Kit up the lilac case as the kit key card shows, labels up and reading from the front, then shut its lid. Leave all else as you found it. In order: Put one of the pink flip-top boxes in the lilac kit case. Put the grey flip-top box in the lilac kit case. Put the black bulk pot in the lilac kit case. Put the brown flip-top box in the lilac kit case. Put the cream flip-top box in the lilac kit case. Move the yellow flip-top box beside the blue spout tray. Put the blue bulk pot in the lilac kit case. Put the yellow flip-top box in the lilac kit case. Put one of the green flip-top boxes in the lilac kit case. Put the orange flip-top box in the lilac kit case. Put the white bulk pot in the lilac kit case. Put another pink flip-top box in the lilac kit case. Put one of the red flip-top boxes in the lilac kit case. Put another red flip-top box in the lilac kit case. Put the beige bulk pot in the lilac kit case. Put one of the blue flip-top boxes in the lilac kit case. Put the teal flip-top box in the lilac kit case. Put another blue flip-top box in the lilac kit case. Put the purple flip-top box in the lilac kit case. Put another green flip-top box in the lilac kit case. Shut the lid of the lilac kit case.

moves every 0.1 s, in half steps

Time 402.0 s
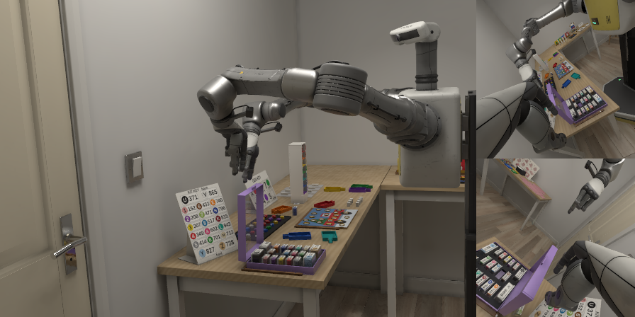C509 R501587689490599496469494405024t514523634i517579635m507547580r489543571e575524774 L497565618499600500471500404024t514477634i517422635m507453580r489457571e555512542

R464598543476490497500
R479616520478492497500
R490618503482494497500
R497616497487496498500e496600476
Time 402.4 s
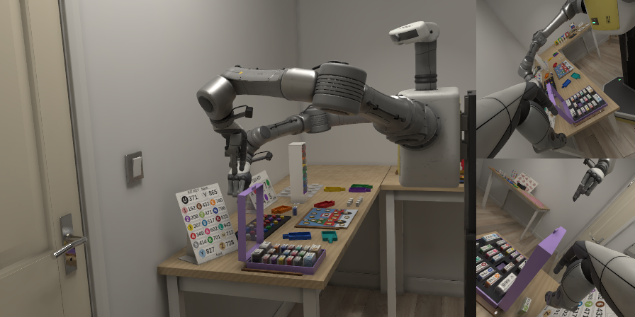C509 R497612691494598480474480406024t514523634i517579635m507547580r489543571e575549775 L497565617500600500471500404024t514477634i517422635m507453580r489457571e555512542

R501612496491498499500
R503600497494500500500
R503586497
R504568499
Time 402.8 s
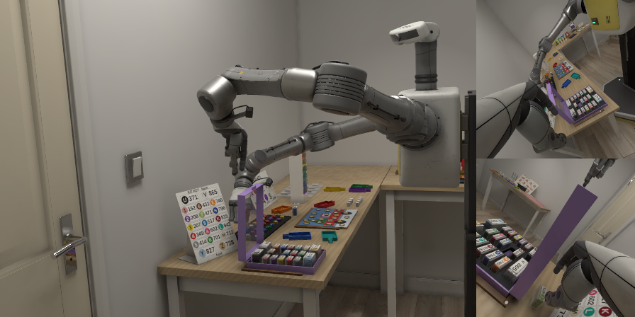C509 R497631690495597476474476406024t514523634i517579635m507547580r489543571e575566770 L497565617499600500470500404024t514477634i517422635m507453580r489457571e555512542

R504548501e498530480
R504526501500500500500e498514486
hold
hold
